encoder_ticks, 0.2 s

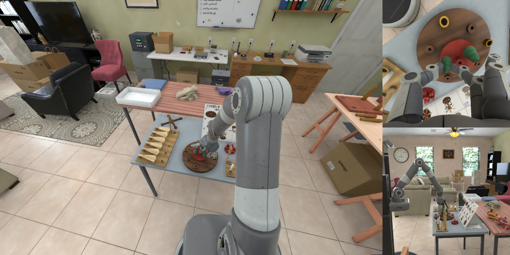R joints -3 30 2 120 6 26 -60, 558 69 102, 14 11 -98, 68 71 18, 11, tips 0 -17 174, 30 103 174, 0 17 176, -30 100 174. Torso joints 750. Base. Head 1 44. Camera 21 158 863, 72 1 -70, 2 -100 0
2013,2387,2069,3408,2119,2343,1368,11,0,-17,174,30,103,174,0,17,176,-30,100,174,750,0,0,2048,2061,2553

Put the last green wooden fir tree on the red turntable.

2000,2389,2057,3399,2102,2371,1376,0,0,4,164,30,108,170,0,-19,158,-30,101,174,749,0,0,2048,2061,2553
